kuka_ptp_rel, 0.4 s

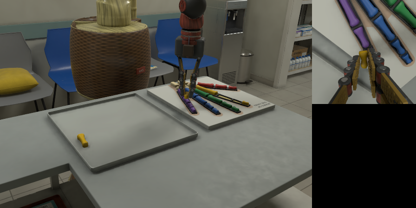R joints 20 26 34 83 -1 36 45, 595 -209 898, 1 -1 -100, 90 43 0, 15. Torso joints 278. Base. Camera 1137 -1062 1289, -57 72 -40, 78 63 2

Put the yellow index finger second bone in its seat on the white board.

PTP_REL {A1 -7.99, A2 4.17, A3 -2.01, A4 -4.93, A5 -0.22, A6 2.86, A7 -19.03}
GRIP(0.0)
